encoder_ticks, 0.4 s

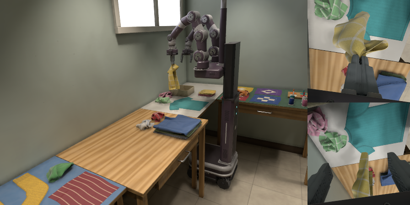R joints 8 -1 22 118 31 48 -119, 356 -144 1180, 0 38 -93, -100 1 1, 93. L joints -9 1 11 119 0 49 98, 361 143 1211, 0 0 -100, -100 1 0, 2. Torso joints 857. Base. Camera -547 1854 1485, 53 -79 -32, -84 -54 -7
2136,2041,2302,3390,2396,2590,689,93,1950,2058,2172,3403,2050,2604,3161,2,857,0,0,2048

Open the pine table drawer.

2136,2035,2303,3395,2397,2589,687,93,1950,2052,2172,3408,2049,2603,3161,5,857,-73,4,2046
